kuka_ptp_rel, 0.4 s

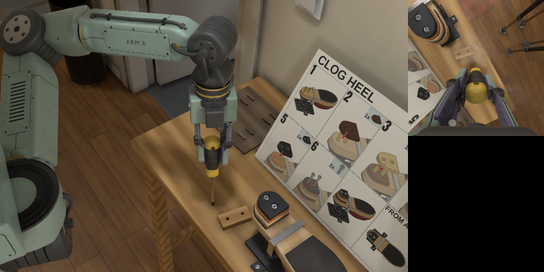R joints -79 108 68 119 -124 -96 64, 580 63 976, -5 -13 -99, -94 35 0, 31. Torso joints 605. Base. Camera 319 -461 1691, 28 60 -75, 91 -42 0

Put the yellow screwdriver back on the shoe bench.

PTP_REL {A1 -0.22, A2 -0.47, A3 1.26, A4 0.56, A5 2.40, A6 0.39, A7 -0.01}
GRIP(29.1)
